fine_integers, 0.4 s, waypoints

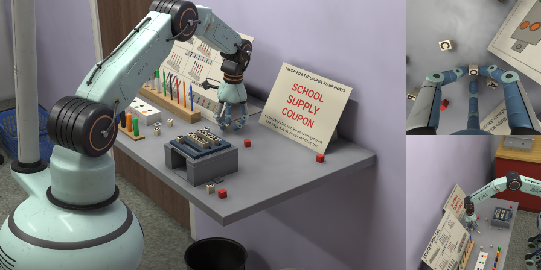R 568 248 25, -6 9 -99, 100 1 -6, 28, tips 0 -22 147, 19 11 147, -19 11 146. Base. Camera -531 -1244 868, 50 75 -43, 82 -57 -4
56762,24787,2457,-21459,-21553,-327,2788,0,-2182,14674,1931,1098,14653,-1877,1107,14625,0,0,0

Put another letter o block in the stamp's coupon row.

56767,24781,2477,-21460,-21554,-335,1674,0,-1508,14678,1389,776,14664,-1362,846,14630,10,-34,3
